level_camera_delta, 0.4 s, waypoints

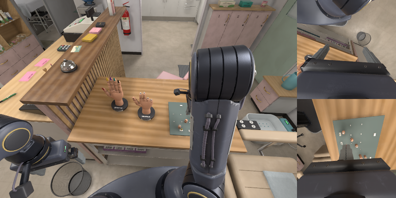R 218 575 401, 0 100 0, 7 0 100, 1. L -274 446 104, 0 100 0, -96 0 -27, 110. Camera 738, 0 76 65, 100 0 0

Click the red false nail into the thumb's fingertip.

R356454542500501494499 L500500500500500500500
